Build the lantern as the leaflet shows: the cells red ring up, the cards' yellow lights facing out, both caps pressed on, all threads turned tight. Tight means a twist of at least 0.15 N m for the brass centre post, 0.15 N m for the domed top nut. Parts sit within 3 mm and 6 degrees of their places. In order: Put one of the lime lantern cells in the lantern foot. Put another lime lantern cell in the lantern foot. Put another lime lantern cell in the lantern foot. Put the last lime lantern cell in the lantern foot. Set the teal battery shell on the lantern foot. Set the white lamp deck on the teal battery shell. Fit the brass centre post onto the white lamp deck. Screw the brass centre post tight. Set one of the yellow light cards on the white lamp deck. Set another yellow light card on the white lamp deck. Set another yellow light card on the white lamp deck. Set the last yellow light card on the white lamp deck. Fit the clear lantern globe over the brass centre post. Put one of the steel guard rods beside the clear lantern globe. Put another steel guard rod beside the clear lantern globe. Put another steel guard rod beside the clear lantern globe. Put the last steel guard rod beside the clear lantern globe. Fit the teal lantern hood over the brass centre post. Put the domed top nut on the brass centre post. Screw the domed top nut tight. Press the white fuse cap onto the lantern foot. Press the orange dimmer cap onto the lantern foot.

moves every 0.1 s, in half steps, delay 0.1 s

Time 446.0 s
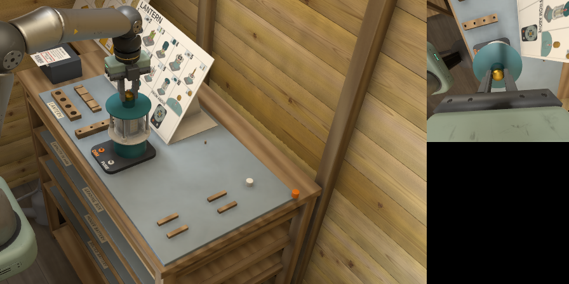C542 R459724541500600500593500538026e407644471

R500502500500608500500
R500502500500608500500
R500502500500606500500
R500502500500606500500
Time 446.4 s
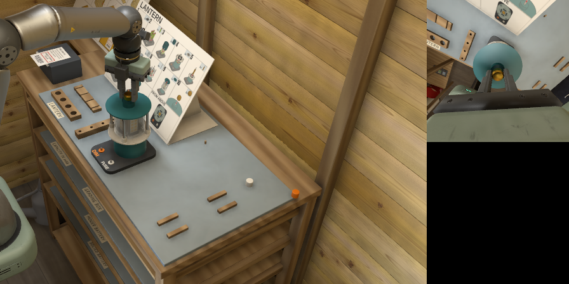C542 R459724541500600500590500457026e404643473

R500502500500608500500
R502502499500608500500
R502502499500608500500
R502502499500608500500e500500500
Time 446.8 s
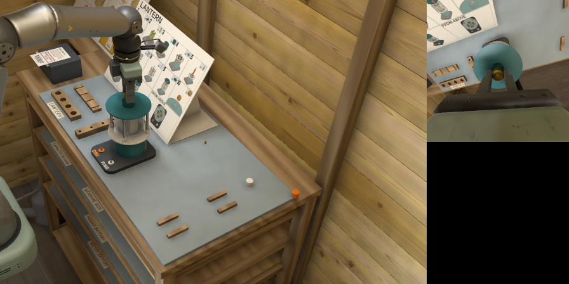C542 R459724541500600500529500404026e403643474

R502502499500606500500
R502502499500606500500
R502502499500608500500
R502502499500608500500
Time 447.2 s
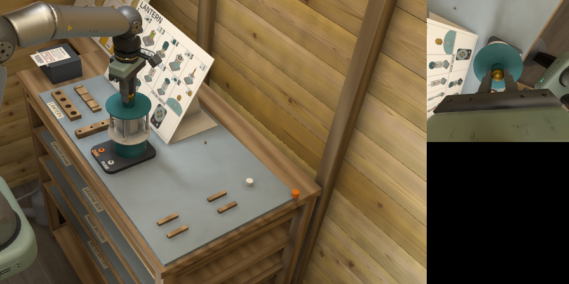C542 R459724542500600500450500414026e402643475

R502502499500608500500
R501502497500608500500
R501502497500606500500
R501502497500600500510
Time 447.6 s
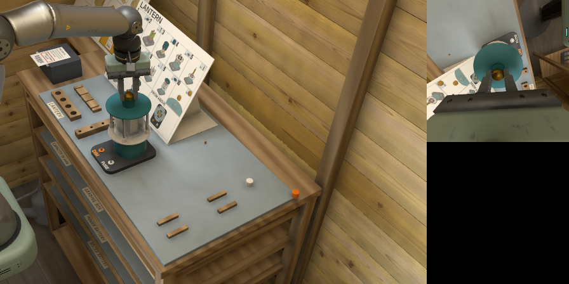C542 R459724542500600500402500479026e401643476

R501502497500562500508
R500500500500520500500
hold
R500500500500492500500
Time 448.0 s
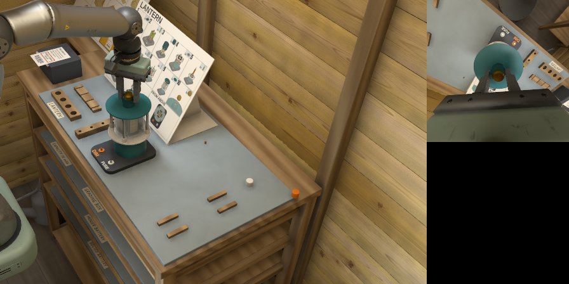C542 R459724541500600500404500527034e400643477

R500500500500450500500
R500500500500408500500
R500500500500390500500
R500500500500386500500e510500493
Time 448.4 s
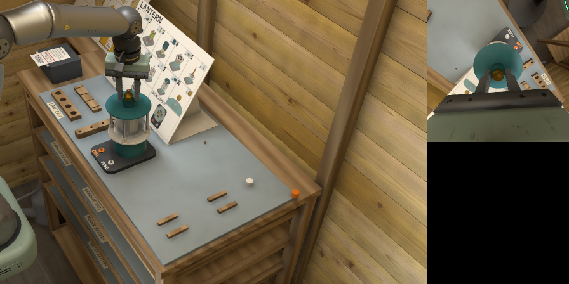C542 R459724541500600500400500490034e400643476

R498500501500386500500
R502500499500388500500
R500500500500388500500
R500500500500386500500
